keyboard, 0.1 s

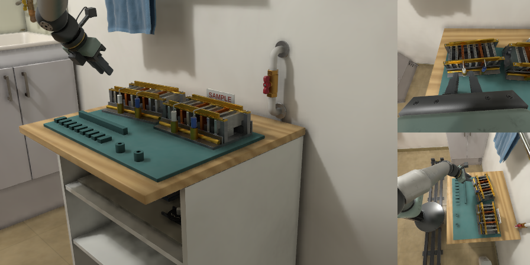R -278 239 1228, 41 73 55, 79 1 -61, 24. Base. Camera 400, -1 34 94, 100 2 0

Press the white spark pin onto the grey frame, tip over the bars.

> a4 r5 s6
